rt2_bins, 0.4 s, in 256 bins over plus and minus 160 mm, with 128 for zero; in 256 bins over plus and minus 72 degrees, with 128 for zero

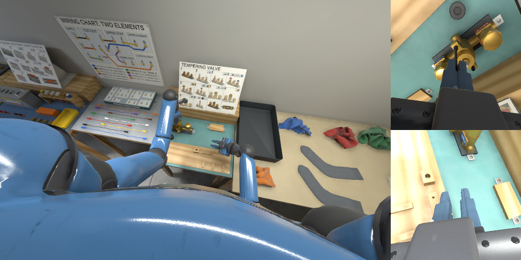R 443 -40 130, 36 69 -63, 93 -17 34, 18. L 546 228 163, 0 0 -100, 76 65 0, 4. Base. Head 11 60. Camera 96 12 882, 49 9 -87, 19 -98 0

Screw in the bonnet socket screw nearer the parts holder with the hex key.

0 128 128 128 128 128 128 207 128 128 121 128 128 133 254 128 128 128 128 128
